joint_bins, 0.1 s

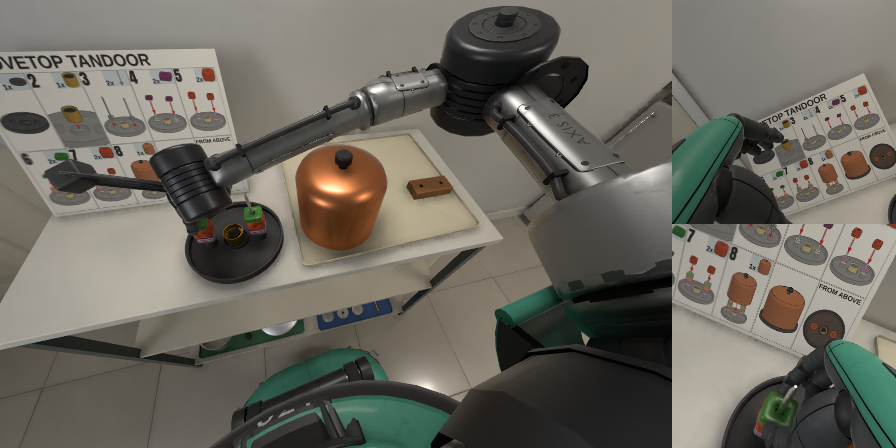R joints 106 17 -104 112 48 -70 120, 463 114 93, 3 35 -94, 100 -10 0, 16, tips 16 25 124, 15 68 125, 7 45 63, -10 43 56, -22 41 51. L joints 105 104 -52 139 96 -65 45, 395 271 365, 34 -25 -91, -94 0 -35, 96, tips 15 12 123, 21 -106 124, 4 -106 125, -13 -107 122, -28 -104 102. Torso joints 206. Base. Camera 147 -28 444, 53 -24 -81, -34 -94 6

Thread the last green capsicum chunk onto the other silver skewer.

128 128 128 128 128 128 128 31 127 119 130 127 136 130 128 128 128 128 128 128 128 128 128 128 128 128 128 128 128 128 255 128 128 128 128 128 128 128 128 128 128 128 128 128 128 128 128 128 128 128
